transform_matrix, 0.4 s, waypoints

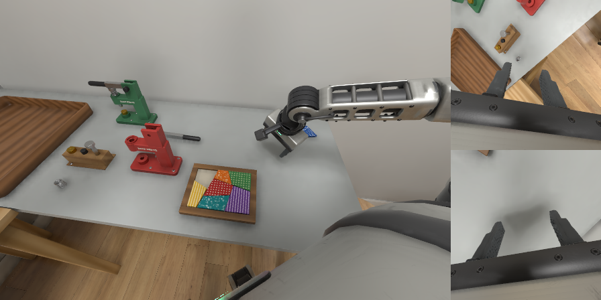R 390 -345 66, 31 -11 -94, 93 24 28, 74. L 424 190 332, 37 -3 -93, -93 7 -37, 46. Base. Head -26 49. Camera 110 -34 478, 59 -29 -75, -44 -90 0
right matrix: -0.191 0.931 0.311 0.390 0.965 0.236 -0.113 -0.345 -0.178 0.279 -0.944 0.066; gripper: 0.074
left matrix: -0.070 -0.925 0.372 0.424 -0.998 0.065 -0.026 0.190 0.000 -0.373 -0.928 0.332; gripper: 0.046
base: 0.000 0.000 0.000
head: -0.451 0.849

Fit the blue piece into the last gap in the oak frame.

right matrix: 0.169 0.983 0.067 0.425 0.985 -0.165 -0.055 -0.497 -0.042 0.076 -0.996 0.056
left matrix: -0.070 -0.925 0.373 0.424 -0.998 0.066 -0.025 0.190 -0.001 -0.373 -0.928 0.332
